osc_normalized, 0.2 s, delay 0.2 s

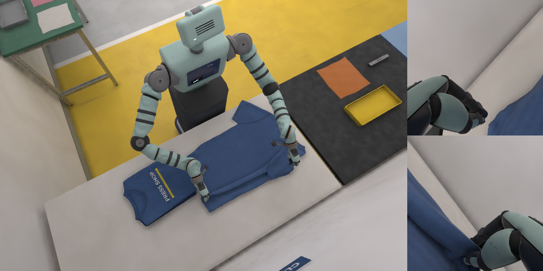R 631 -281 854, 50 -14 -86, 86 0 50, 0, tips 10 31 105, 18 39 104, 3 39 105. L 688 214 895, 21 0 -98, -98 0 -21, 0, tips 11 -38 103, 18 -41 105, 3 -42 105. Base. Camera 727 -314 2051, -33 15 -93, 47 88 -3

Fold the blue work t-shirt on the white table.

[0.000, 0.000, 0.000, 0.000, 0.000, 0.000, 1.00, 0.000, 0.000, 0.000, 0.000, 0.000, 0.000, 0.000, 0.000, 0.000, 0.045, -0.017, -0.019, 0.002, 0.054, 0.000, 0.34, -0.010, 0.148, 0.029, 0.014, -0.121, 0.019, -0.008, -0.113, 0.020, 0.000, 0.000, 0.000]
